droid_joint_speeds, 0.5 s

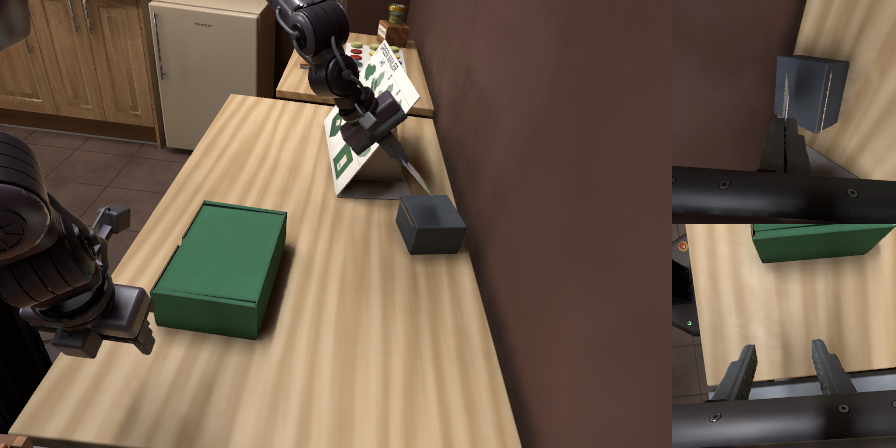R joints 97 67 -125 108 -49 9 37, 412 -256 136, -1 34 -94, 100 3 0, 51. L joints 91 23 -117 66 -42 -28 56, 743 195 204, 68 18 -71, -68 -18 -71, 0. Torso joints 861. Base. Camera 664 -585 608, -3 80 -60, 99 11 11

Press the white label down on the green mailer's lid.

[-0.01, -0.01, 0.00, -0.01, 0.01, 0.00, 0.00, 0.53, 0.03, 0.14, 0.10, 0.93, -0.35, -0.52, 0.44, 1.00, 0.003, 0.000, 0.000, 0.000]
